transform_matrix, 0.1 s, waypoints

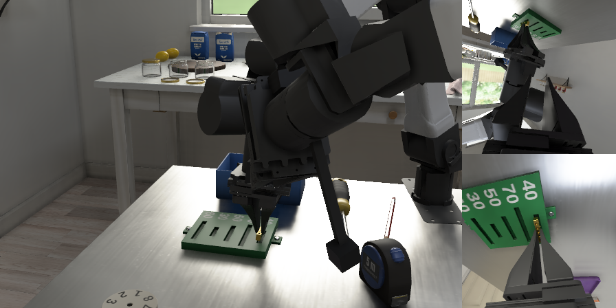R 352 -99 32, 9 13 -99, -99 14 -7, 5. L 340 47 158, 37 -79 -49, 91 42 1, 24. Camera 320 600 375, 10 -94 -32, -99 -11 0
right matrix: -0.127 -0.988 0.090 0.352 -0.982 0.138 0.127 -0.099 -0.138 -0.072 -0.988 0.032; gripper: 0.005
left matrix: -0.198 0.909 0.366 0.340 0.453 0.416 -0.789 0.047 -0.869 0.009 -0.494 0.158; gripper: 0.024

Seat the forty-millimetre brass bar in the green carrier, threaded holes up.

right matrix: -0.134 -0.990 0.038 0.353 -0.990 0.135 0.027 -0.097 -0.031 -0.034 -0.999 0.031; gripper: 0.000
left matrix: -0.193 0.911 0.365 0.340 0.454 0.413 -0.789 0.047 -0.870 0.013 -0.494 0.158
